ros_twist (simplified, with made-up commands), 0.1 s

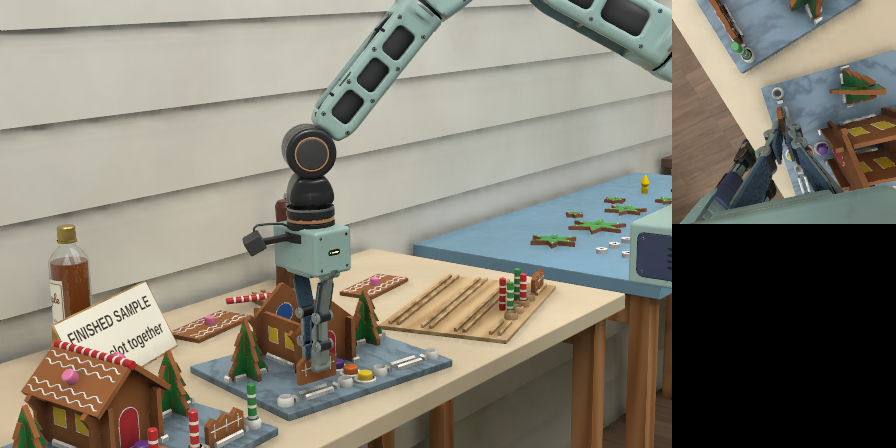R 456 360 69, 0 0 -100, 98 -22 -1, 7. Base. Camera -417 1389 549, 61 -76 -22, -78 -62 -3

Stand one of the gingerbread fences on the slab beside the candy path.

twist: {linear: {x: 0.007, y: 0.002, z: -0.021}, angular: {x: 0.00, y: 0.00, z: 0.00}}
gripper: {position: 0.006}
cmd_vel: {linear: {x: 0.000, y: 0.000}, angular: {z: 0.00}}
